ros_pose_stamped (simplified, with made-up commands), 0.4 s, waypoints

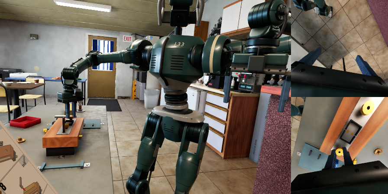R 394 -363 108, 0 0 -100, 100 8 0, 22. L 327 392 301, 0 0 -100, 0 100 0, 110. Base. Camera 843 443 373, -78 -60 -17, -61 79 7
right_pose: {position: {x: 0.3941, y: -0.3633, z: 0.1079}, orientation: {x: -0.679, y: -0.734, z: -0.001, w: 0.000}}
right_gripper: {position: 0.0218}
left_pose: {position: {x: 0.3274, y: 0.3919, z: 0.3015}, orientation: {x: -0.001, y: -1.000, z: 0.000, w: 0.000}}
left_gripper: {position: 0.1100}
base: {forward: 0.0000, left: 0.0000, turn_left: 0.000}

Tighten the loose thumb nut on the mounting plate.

right_pose: {position: {x: 0.3940, y: -0.3632, z: 0.1080}, orientation: {x: -0.706, y: -0.708, z: -0.001, w: 0.000}}
right_gripper: {position: 0.0000}
base: {forward: -0.0001, left: 0.0001, turn_left: 0.000}
